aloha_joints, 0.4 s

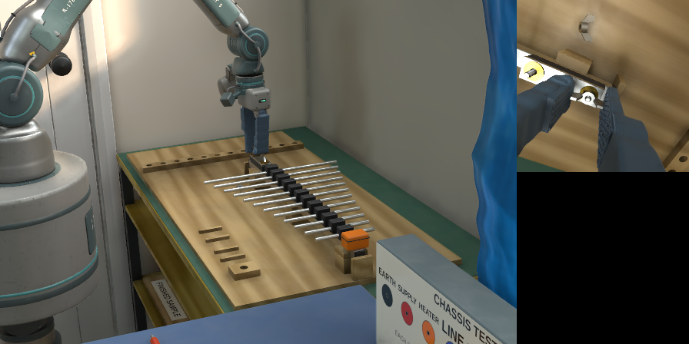R joints -15 37 104 0 38 0, 556 135 94, 0 -1 -100, -25 97 -1, 30. Torso joints 147. Base. Camera 177 -1748 707, 19 92 -33, 97 -22 -5
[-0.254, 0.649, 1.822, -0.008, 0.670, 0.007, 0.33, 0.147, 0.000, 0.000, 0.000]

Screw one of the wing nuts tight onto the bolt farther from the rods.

[-0.244, 0.667, 1.785, -0.006, 0.683, 0.877, 0.23, 0.147, 0.000, 0.000, 0.000]
